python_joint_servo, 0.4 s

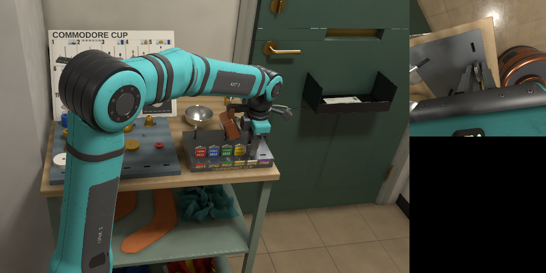R joints 39 5 107 0 68 -144, 548 -395 843, 0 0 -100, -97 -25 0, 19. Camera -502 -244 1590, 82 0 -57, 5 -100 8
arm.servo_j([0.682, 0.087, 1.860, 0.000, 1.189, -2.508])
arm.gripper.move(0.019)

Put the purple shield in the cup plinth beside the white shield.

arm.servo_j([0.660, 0.035, 1.818, 0.000, 1.283, -2.486])
